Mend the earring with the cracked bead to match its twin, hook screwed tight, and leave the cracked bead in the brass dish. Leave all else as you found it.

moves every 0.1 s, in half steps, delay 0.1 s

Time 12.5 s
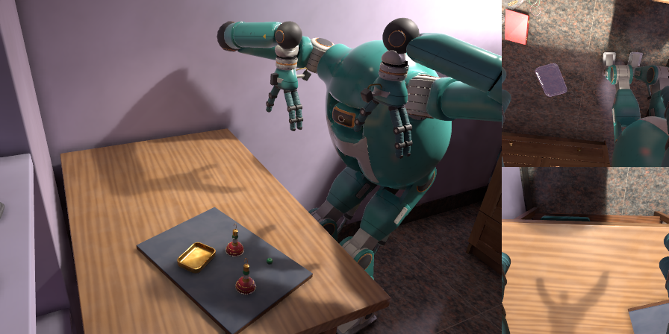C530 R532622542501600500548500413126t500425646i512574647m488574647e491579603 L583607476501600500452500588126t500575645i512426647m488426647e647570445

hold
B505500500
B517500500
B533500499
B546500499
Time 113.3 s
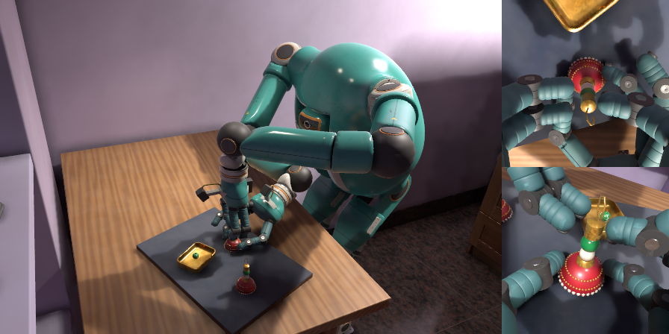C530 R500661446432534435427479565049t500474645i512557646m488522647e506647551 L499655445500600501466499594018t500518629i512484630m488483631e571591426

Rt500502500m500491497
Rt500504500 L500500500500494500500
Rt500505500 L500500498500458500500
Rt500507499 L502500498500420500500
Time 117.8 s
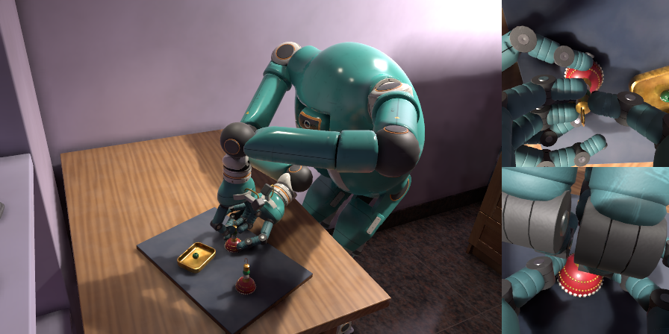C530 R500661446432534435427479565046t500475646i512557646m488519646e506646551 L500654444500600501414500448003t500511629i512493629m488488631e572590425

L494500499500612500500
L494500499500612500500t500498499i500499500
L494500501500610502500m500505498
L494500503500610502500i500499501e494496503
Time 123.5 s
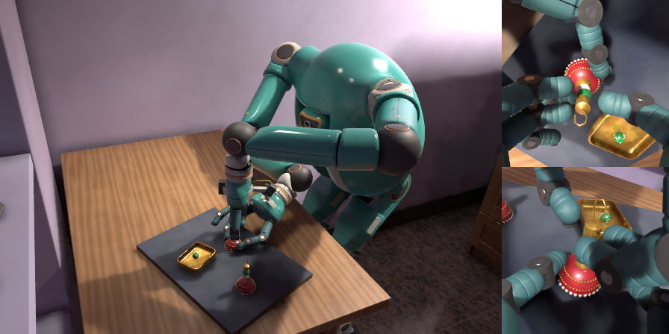C530 R500661446432534435427479565046t500476646i512557646m488519646e506647551 L501655445500600501503501400018t500519630i512483631m488483631e573589425

L499500504500390500500
L497500505500398500500
L498502502500436500500
L498500500500476500500
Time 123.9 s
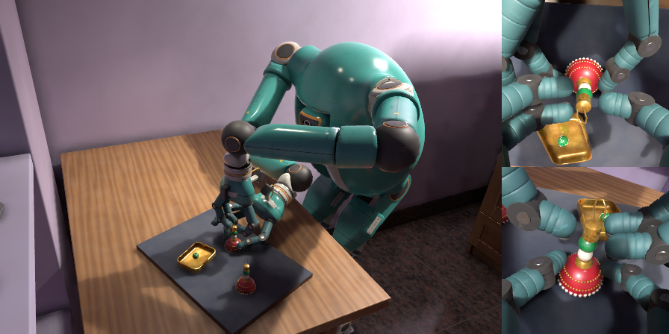C530 R500661446432534435427479565046t500476646i512557646m488519646e506646551 L501655446500600500574500433018t500519630i512483631m488483631e572588426

hold
hold
L500502500t500495500i500504500m500504500
L502504500t500494500i500505500m500505500
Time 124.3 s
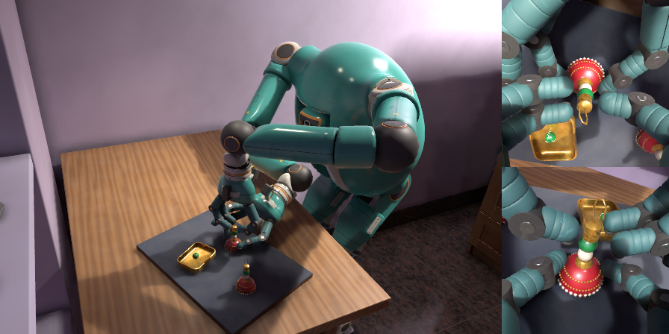C530 R500661446432534435427479565046t500476646i512557646m488519646e506646551 L500655447500600500581500441018t500518630i512483631m488483631e572588426

Li500505500m500505500
Lt500496500i500504500m500505500
L500500500t500501500i500501500m500501500
L500500500500508500500t500501499i500500499m500501499
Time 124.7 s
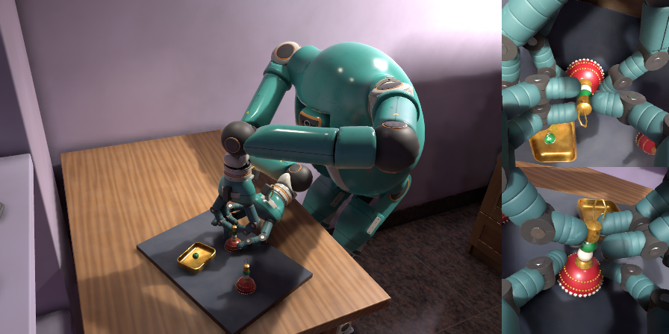C530 R500661446432534435427479565046t500475646i512557646m488519646e506646551 L501655447500600500581500441007t500512630i512489631m488488631e572588426

L502500498500546500500
L503500495500586500500t500498499i500502499m500503499
L503500493500606500500i500502500
L501500494500610500500m500502499
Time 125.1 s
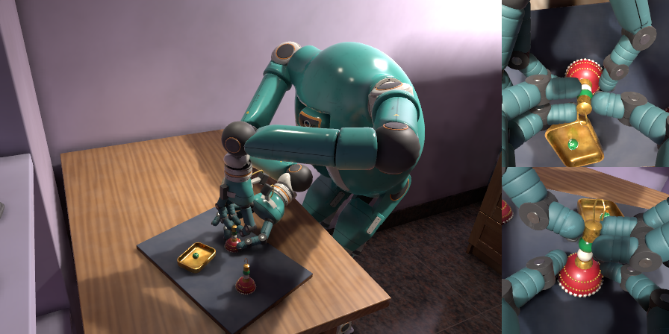C530 R500661446432534435427479565046t500475646i512557646m488519646e506646551 L501655446500600501549500413007t500513629i512490630m488488631e572589425

L501500494500610500500e500496500
L501502494500612500500
L499500494498610500500i500501500m500503499
L497500494498610502500
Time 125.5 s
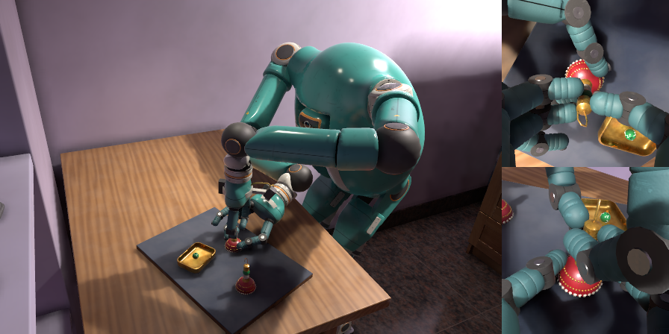C530 R500661446432534435427479565046t500475646i512557646m488519646e506647550 L501655445500600501468501405006t500512629i512491630m488488631e572589425

L495500495500612500500t500498499
L495500495500610500500m500503499
L495502497500610500500
L493502497500612500500e498500500
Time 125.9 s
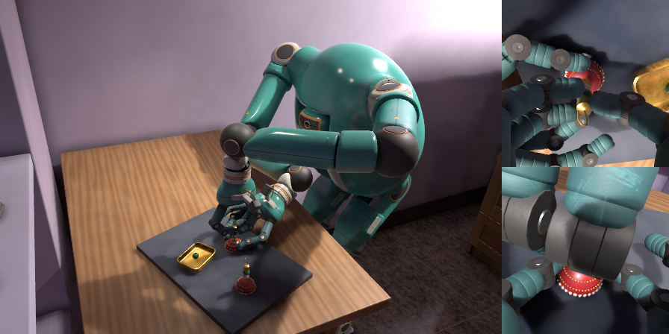C530 R500661446432534435427479565046t500475646i512557646m488519646e506647550 L500655444500600501409501459005t500512629i512491630m488488631e572590425

L494500499500612500500
L494500499500610502500
Rt500499499m500500501 L494500501500610502500
Rt500498499m500501501 L494500503498610502500i500501500e494496503
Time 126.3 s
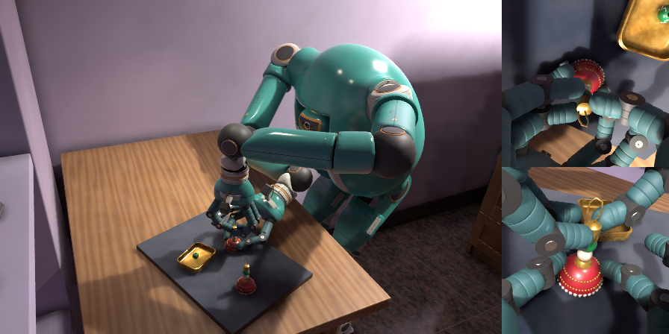C530 R500661446432534435427479565046t500475646i512557646m488519646e505647550 L499655444500600501408500540005t500512629i512491630m488489631e571591425

Rt500497498 L494500503498610500500
Rm500499500 L497502505500610500500
Rm500498499 L499504506500610500500
Rt500502501m500496498 L499500504500610500500
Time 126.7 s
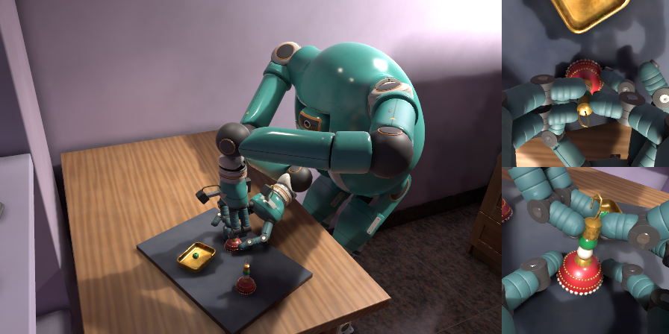C530 R500661446432534435427479565050t500472644i512557646m488521647e506646551 L498655445500600500467500594004t500512629i512492630m488489631e570591426

L501500506500610500500
L501500506500612500500
L503500506500612500500e500496500
L503500506500610500500
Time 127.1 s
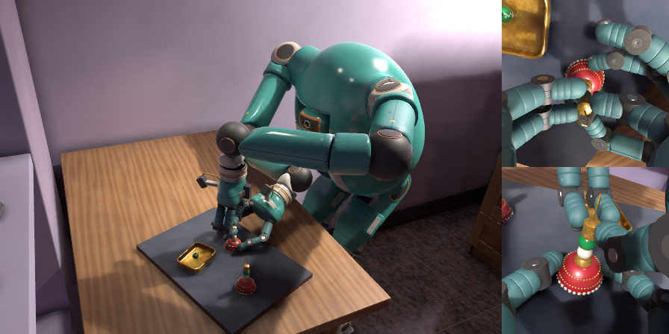C530 R500661446432534435427479565049t500472646i512557646m488520646e506647551 L498655446500600500548500588004t500512629i512492630m488489631e570592426

L505500503500610500500
L505500503500610500500
L506500501500610500500
L506500501500604500500
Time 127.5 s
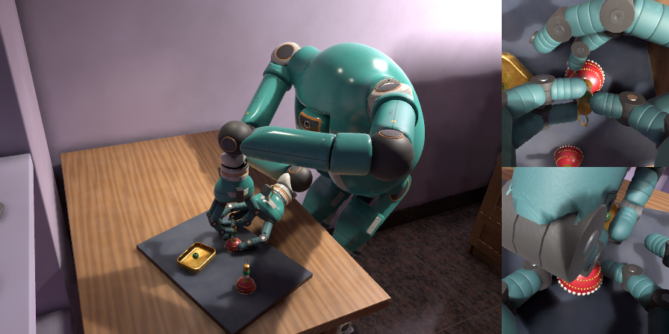C530 R500661446432534435427479565049t500473646i512557646m488520646e506647551 L499655447500600500597500525004t500512629i512492630m488489631e570592426

L504500499500566500500
hold
Lt500498500m500504498
Lt500499500
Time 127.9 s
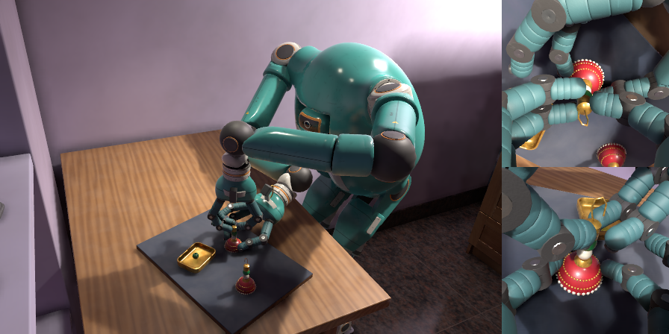C530 R500661446432534435427479565049t500472646i512557646m488520646e506647551 L500655447500600500599500486004t500512629i512492630m488489631e571593425

Rm500499500 Lm500503499
Rt500501500m500499500 Lm500501500
Rt500499500i500501500m500501500 Lt500501500i500499500m500499500
Rt500498500i500503500m500502500 Lt500503500i500497500m500498500
Rt500496500i500504500m500503500 Lt500504500i500496500m500496500
Rt500496500m500504500 Lt500505500i500495500m500495500
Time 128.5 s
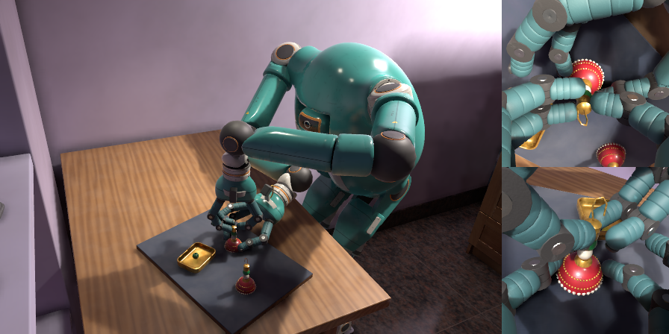C530 R500661446432534435427479565051t500471646i512558646m488522647e506647551 L500655447500600500599500486007t500513629i512491630m488487631e571593425

Rt500492500i500499500m500508500 Lt500511500i500487501m500489500
Rt500492500i500496500m500514500 Lt500518502i500481502m500482501
Ri500494500 Li500482502
Ri500494500 Lt500509501i500488501
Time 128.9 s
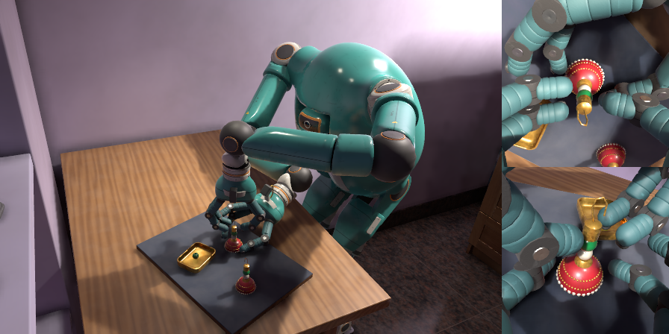C530 R500661446432534435427479565064t500464646i512559646m488530647e506647551 L500655447500600500599500486030t500525630i512479631m488476632e571593425

Ri500493500
Ri500493500
Ri500493500
Ri500493500
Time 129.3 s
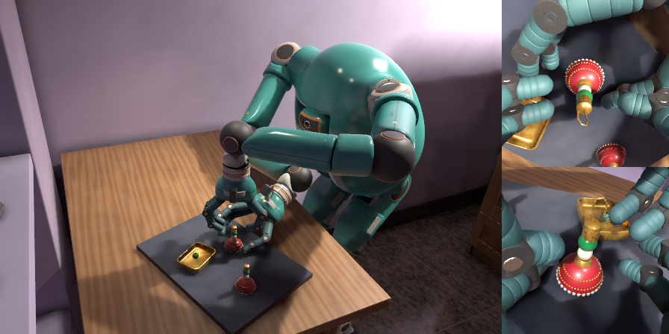C530 R500661446432534435427479565066t500461646i512551646m488537647e506647551 L500655447500600500599500486049t500534631i512468632m488467632e571593425

Ri500493500 L500498500
L500488500
Ri500495500 L500476500
R507496507 L500468500
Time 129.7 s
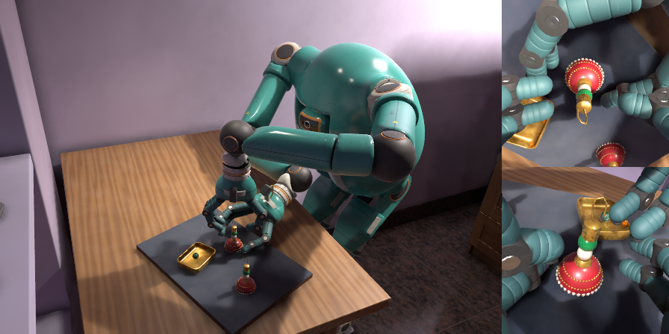C530 R500661446432534435427479565062t500461646i512544646m488537647e506647551 L500654447500600500599500486050t500534631i512467632m488467632e571593425

R515492516i500496500 L500462500e498478502
R524488522i500496500 L500454500
R531482529 L502446498
R543470539e499508506 L507436491
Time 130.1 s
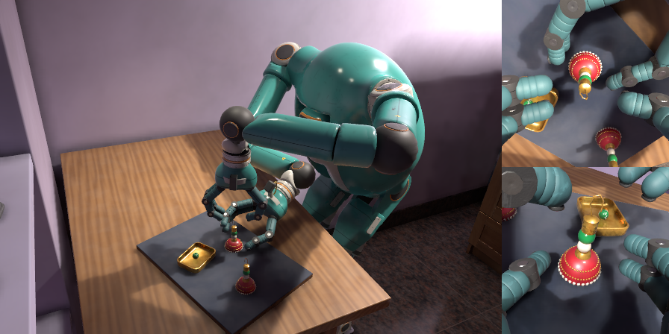C530 R503660449432534435427479565060t500461646i512540646m488537647e506648552 L500646447500600500599500486050t500534631i512467632m488467632e571588426

R549458546e507512507 L509432484
R539458538e519520507 L512436478
R524468524e519514503 L514444475
R512482510 L512458478
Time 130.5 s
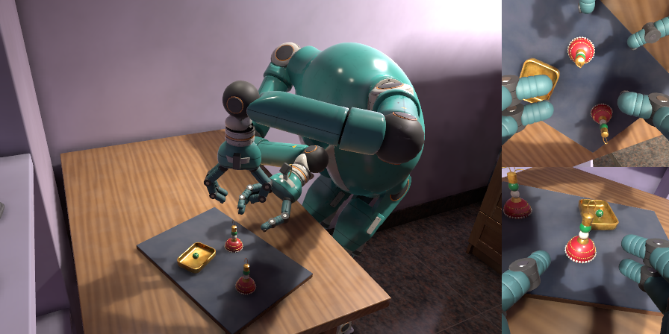C530 R512652458433534435427479565060t500461646i512538646m488537647e508651553 L502631444500600500599500486050t500534631i512467632m488467632e573583426

L508474486
R500500500 L503488493
hold
L500500500
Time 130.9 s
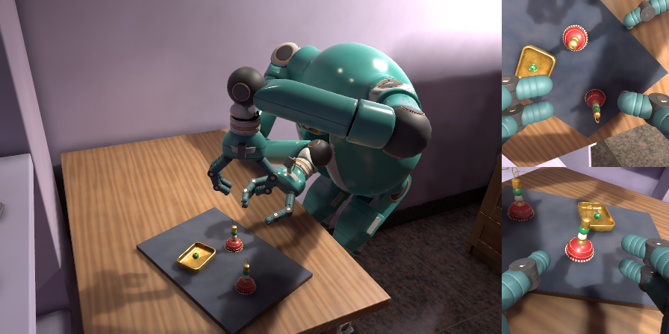C530 R514649459432534435427479565059t500461646i512538646m488537647e509652553 L504625440500600500599500486050t500534631i512467632m488467632e575581426

hold
hold
hold
hold
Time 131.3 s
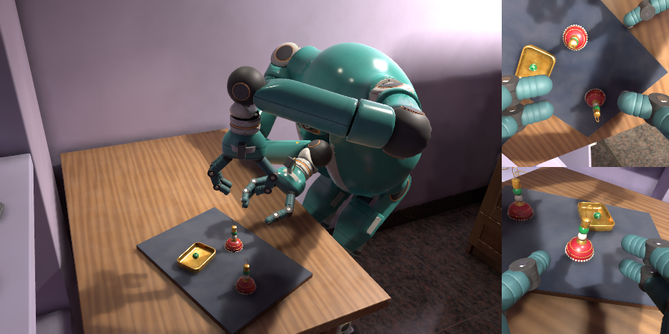C530 R514649459432534435427479565059t500461646i512538646m488537647e509652553 L504625440500600500599500486050t500534631i512467632m488467632e575581426

hold
hold
hold
hold
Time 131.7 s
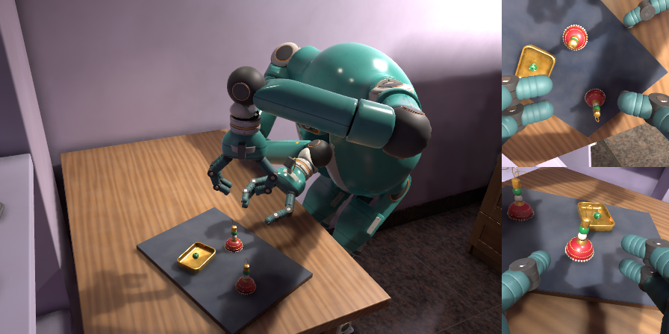C530 R514649459432534435427479565059t500461646i512538646m488537647e509652553 L504625440500600500599500486050t500534631i512467632m488467632e575581426

done
